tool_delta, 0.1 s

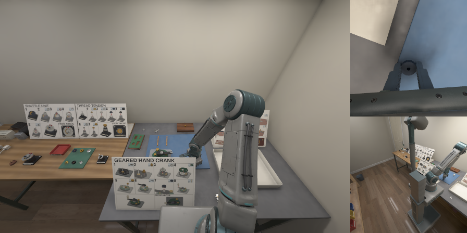R 122 760 423, 1 100 1, -45 0 89, 27. Base. Camera 787, 0 62 78, 100 0 0

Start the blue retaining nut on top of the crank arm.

R504503469500500494474 B500500500
